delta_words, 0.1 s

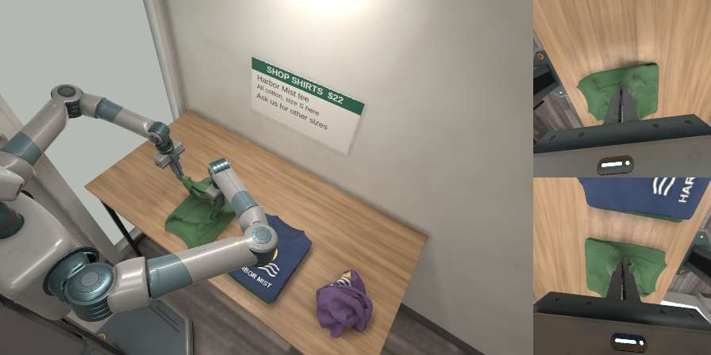R -155 1116 759, -8 99 14, -57 7 -82, 4. L -352 1115 897, 16 99 -2, 58 -7 81, 4. Base. Camera 1319, 3 78 63, 100 -4 0

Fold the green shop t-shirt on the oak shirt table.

R right 1 down 1 away 2 tipaway 0 close 4 L right 1 down 1 away 2 tipaway 0 open 1 B489500500
